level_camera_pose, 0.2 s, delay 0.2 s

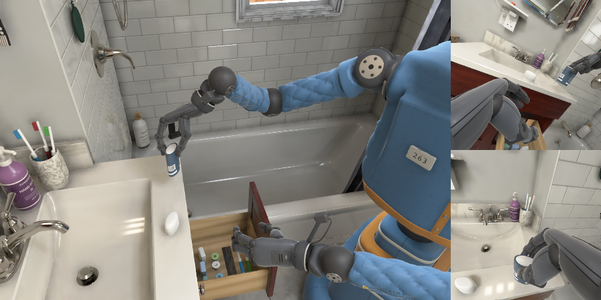R -141 543 661, -14 87 -48, -96 0 29, 19, tips 16 31 123, 25 66 125, 6 67 125, -13 42 56. L 60 670 503, -36 42 83, 93 5 37, 50, tips 17 -13 123, 27 -80 124, 6 -80 124, -13 -40 67. Camera 1070, 0 63 77, 100 0 0
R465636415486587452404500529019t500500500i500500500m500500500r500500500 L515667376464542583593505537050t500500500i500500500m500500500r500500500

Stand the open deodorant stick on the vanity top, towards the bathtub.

R445640426473587458416500554004t506541478i498478491m500477489
